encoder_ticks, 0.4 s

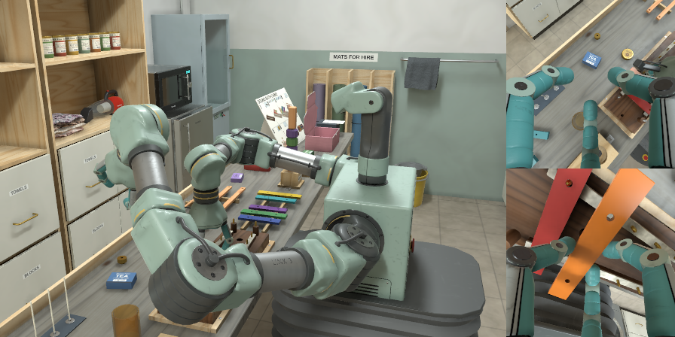R joints 101 4 -84 100 -117 117 -32, 395 68 93, -1 -1 -100, 2 -100 1, 30, tips 0 -27 147, 17 13 145, -17 13 145. L joints 120 64 -78 106 -94 89 -81, 492 250 326, 53 -53 -67, -38 -85 37, 43, tips 0 30 147, 26 -15 146, -25 -15 147. Torso joints 253. Base. Camera -67 1060 665, 31 -90 -30, -94 -33 -1
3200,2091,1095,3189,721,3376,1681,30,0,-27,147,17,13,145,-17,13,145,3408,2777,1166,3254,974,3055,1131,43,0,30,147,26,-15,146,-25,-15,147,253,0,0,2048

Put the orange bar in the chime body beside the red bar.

3189,2085,1091,3190,713,3367,1691,16,0,-18,144,15,8,143,-15,7,143,3408,2777,1166,3254,975,3055,1131,44,0,30,147,25,-15,147,-26,-15,147,253,0,0,2048
